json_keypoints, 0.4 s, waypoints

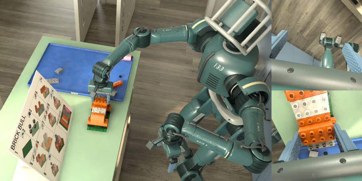R 598 -104 103, 1 -1 -100, 92 -39 1, 63. L 438 329 221, 0 0 -100, 0 -100 0, 110. Base. Camera 825 927 1335, -25 -63 -74, -96 29 8
{"right": {"points": [596.8, -102.8, 223.2, 559.9, -88.3, 102.7, 636.0, -120.0, 103.7]}, "left": {"points": [437.6, 329.3, 341.3, 438.1, 264.2, 221.4, 437.9, 394.2, 221.3]}, "base": [0.0, 0.0, 0.000]}

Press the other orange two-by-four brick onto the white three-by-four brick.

{"right": {"points": [596.9, -102.8, 224.0, 553.0, -85.4, 103.3, 643.0, -122.9, 104.6]}, "left": {"points": [440.8, 329.1, 340.2, 440.9, 264.0, 220.2, 440.7, 394.0, 220.2]}, "base": [0.1, 0.0, 0.000]}
